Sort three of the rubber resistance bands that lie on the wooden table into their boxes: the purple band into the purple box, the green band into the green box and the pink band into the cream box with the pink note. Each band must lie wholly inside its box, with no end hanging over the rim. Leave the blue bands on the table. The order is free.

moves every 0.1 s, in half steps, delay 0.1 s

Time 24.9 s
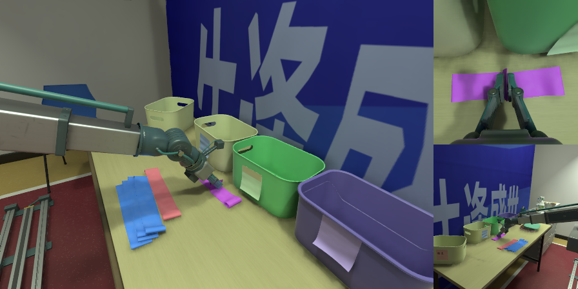C527 R505610397550581532555500416005e455556368

R500492500
R500470500
R502440501
R500408500
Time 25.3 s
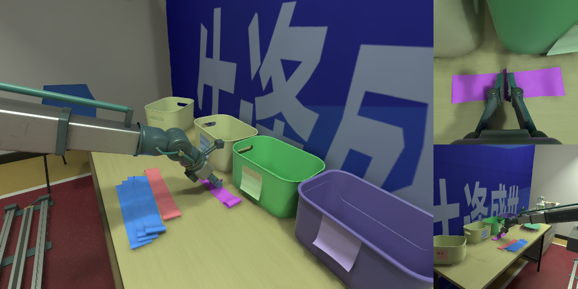C527 R505608397550581533555500417004e455553368

R500390500
R500380500
R500376500
R501374498
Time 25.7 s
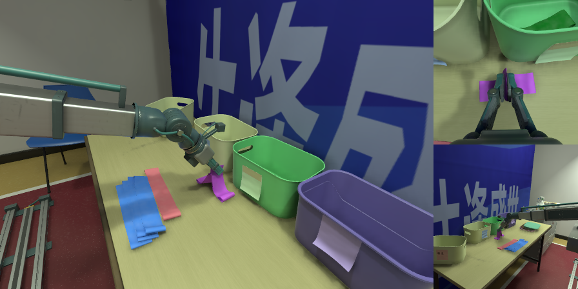C527 R505591397549581532555500417004e455538367

R501382498
R500394500
R500422500
R500452500
